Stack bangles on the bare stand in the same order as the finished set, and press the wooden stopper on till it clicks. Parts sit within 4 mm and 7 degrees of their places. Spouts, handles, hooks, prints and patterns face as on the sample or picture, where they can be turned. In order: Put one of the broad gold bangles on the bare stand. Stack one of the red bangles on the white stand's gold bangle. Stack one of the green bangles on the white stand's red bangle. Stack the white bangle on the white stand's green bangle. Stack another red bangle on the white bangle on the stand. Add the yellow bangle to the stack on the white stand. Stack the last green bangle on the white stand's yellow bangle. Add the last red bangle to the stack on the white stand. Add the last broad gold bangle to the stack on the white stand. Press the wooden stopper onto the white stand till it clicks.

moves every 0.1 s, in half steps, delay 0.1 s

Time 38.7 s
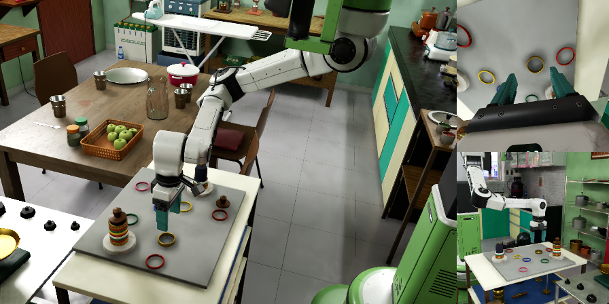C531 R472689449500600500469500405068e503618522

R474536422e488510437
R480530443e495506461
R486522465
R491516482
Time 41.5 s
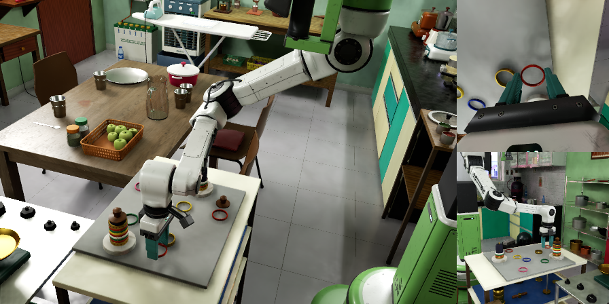C531 R469696441500600499469499405048e504621518

R523466595e534482614
R526468596e542482613
R524470597e548478610
R525472599e552474606
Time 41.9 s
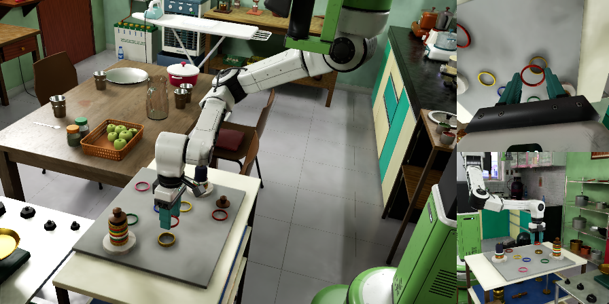C531 R475688462499600499469499405048e511617539

R525472599e560470602
R525474599e565466600
R525474599e572464596
R524476597e576462590
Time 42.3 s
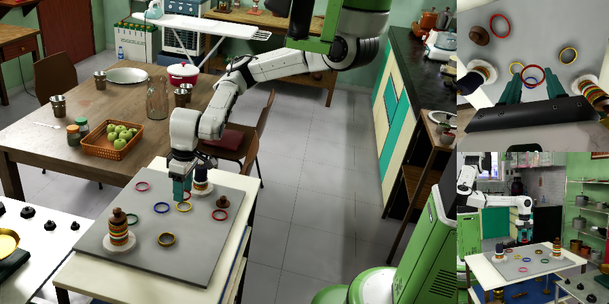C531 R482681483500600499469499405048e523611557

R525478599e582458585
R525480599e587456581
R524484593
R521492581
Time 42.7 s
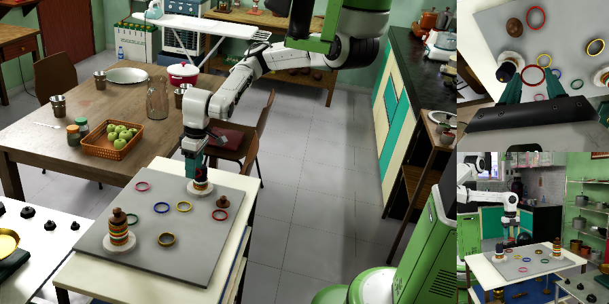C531 R488676504500600499469499405048e538604572

R513502560
R506510537502500499500
R501512517
R500512504
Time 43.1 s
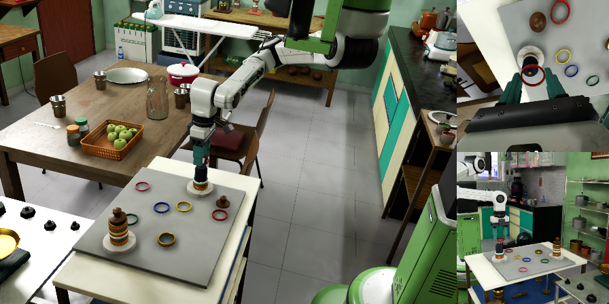C531 R491676515500600500469500405048e545601576

R497508499
hold
hold
hold
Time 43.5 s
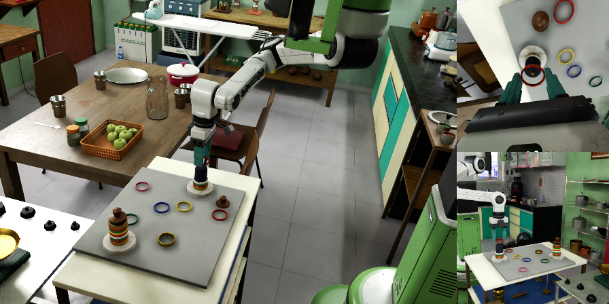C531 R491676516500600500469500405048e546602576

R497504499
R497506499
R497516499
R496526500
R496536500
R497546499e520510504
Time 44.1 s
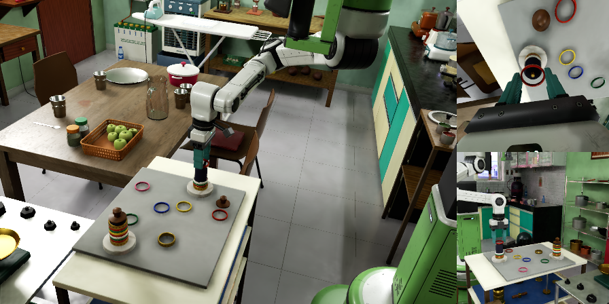C531 R491681516500600500469500405048e546604575

R496554497
R497558499
R497548499
R497532499500500500520
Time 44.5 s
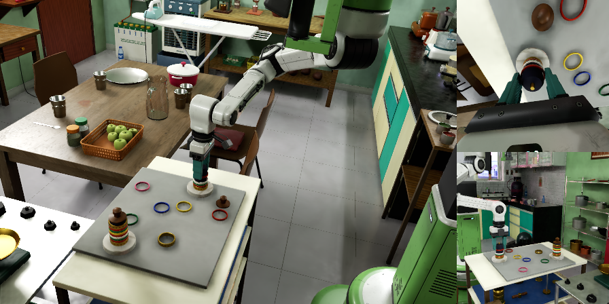C531 R491691516500600500469500405048e546609573

R497518499
hold
R497506499
hold
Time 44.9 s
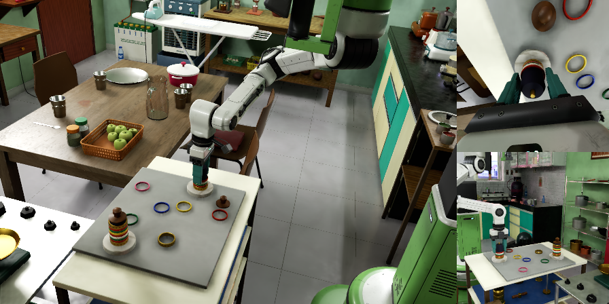C531 R491693516500600500469500405060e546611572

hold
hold
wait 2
R497492499
R497476499
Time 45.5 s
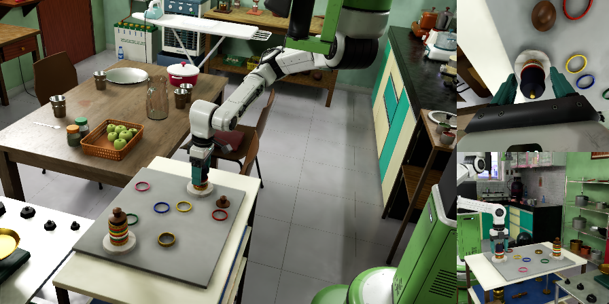C531 R491693516500600500469500405068e546610573

R497450499
R495432494e509454524
R485428474e489456514
R475440448e468472498
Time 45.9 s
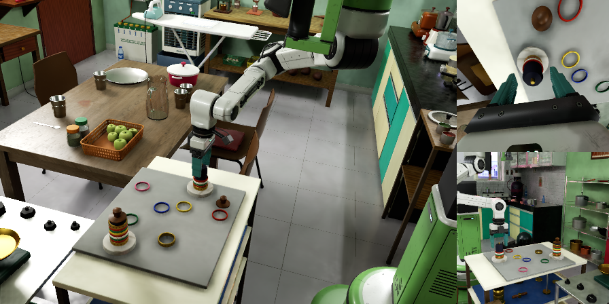C531 R491681515500600500469500405068e544603575

R467476425e451498477
R462512416e446520461
R462546420e456538454
R469568435e471542458
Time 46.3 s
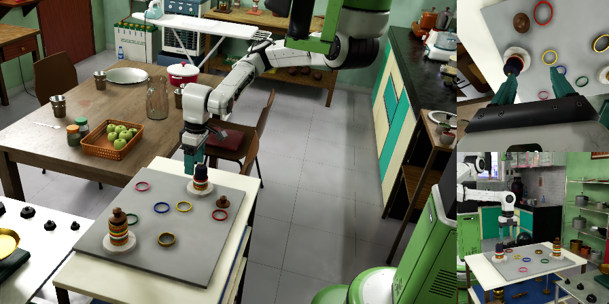C531 R484677500500600500469500405068e530607565

R479580455e493542470
R486578476e508536483
R492560488e515524495
R496540495e518514505
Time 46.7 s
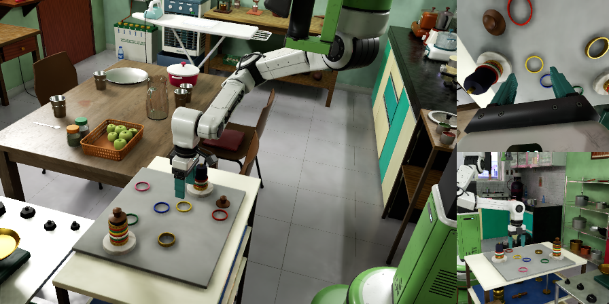C531 R480692492501600500469500405068e526616557

R496524497e517504512
R497514499
R497508499
hold
